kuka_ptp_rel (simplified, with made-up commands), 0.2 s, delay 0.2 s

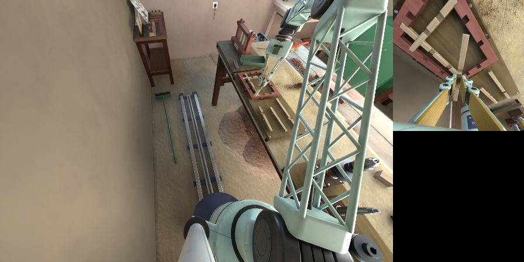R joints 0 60 60 3 86 18, 894 24 84, -45 5 -89, -30 -95 10, 14. Torso joints 162. Base. Camera 44 230 688, 49 16 -86, 31 -95 0

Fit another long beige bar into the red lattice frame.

PTP_REL {A1 -1.58, A2 1.40, A3 -3.34, A4 -3.50, A5 1.84, A6 -5.29}
GRIP(0.0)
